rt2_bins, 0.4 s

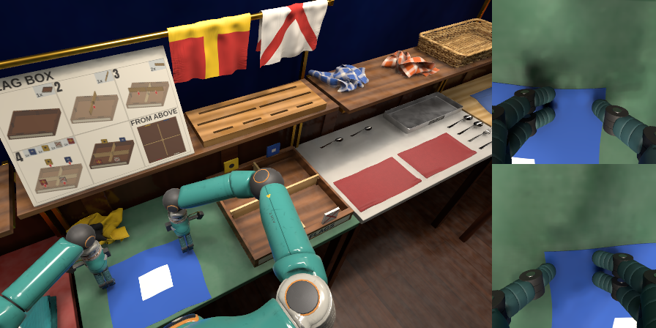R 528 -110 800, 0 1 -100, -100 1 0, 35, tips 0 -27 145, 12 26 146, -12 26 146. L 529 156 801, 1 0 -100, 100 -1 1, 36, tips 0 27 145, 12 -26 147, -12 -26 147. Base. Camera -85 -11 1795, 61 -35 -71, -48 -88 2

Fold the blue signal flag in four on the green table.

0 128 127 126 128 128 128 182 128 128 128 128 128 128 128 128 128 128 128 126 128 128 128 182 128 128 128 128 128 128 128 128 128 128 128 128
